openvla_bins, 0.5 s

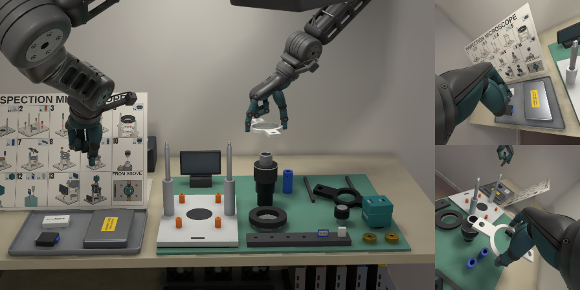R 126 -50 1623, 2 96 27, -98 7 -19, 56, tips 15 -1 125, 16 96 126, 6 44 63, -10 42 56. L -274 35 1355, 0 94 35, 43 31 -85, 0, tips 21 -44 80, 17 -48 125, 6 -43 75, -10 -40 66. Base. Camera 701, -1 -94 -35

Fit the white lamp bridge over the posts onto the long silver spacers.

91 122 90 129 60 106 111 128 128 128 128 128 128 128 128 128 128 128 128 128 128 128 128 128 128 0 128 128 128 128 128 128 128 128 128 128 128 128 128 128 128
